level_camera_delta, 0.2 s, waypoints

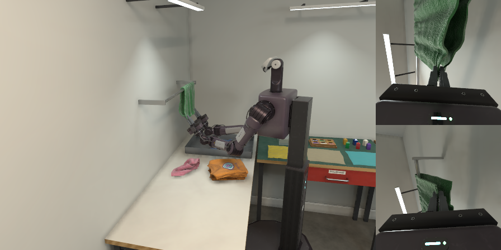R 33 559 2117, -53 -83 17, -79 56 25, 3. L -24 555 1910, -56 -81 19, -77 59 25, 4. Base. Camera 1713, -1 31 95, 100 4 0

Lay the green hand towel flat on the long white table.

R505497499500500498497 L504498499500500498502 B500500500
